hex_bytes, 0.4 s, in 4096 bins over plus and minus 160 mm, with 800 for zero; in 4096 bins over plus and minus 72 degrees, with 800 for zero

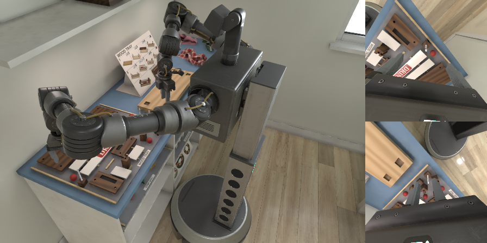R -66 753 1011, 0 100 0, 60 0 -80, 30. L -414 767 624, 0 100 0, -98 0 -21, 110. Base. Camera 948, 2 67 74, 100 -3 0

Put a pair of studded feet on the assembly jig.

6297F1A5C7FE7FF7E4BA384A7FE9D5800800800878801800801
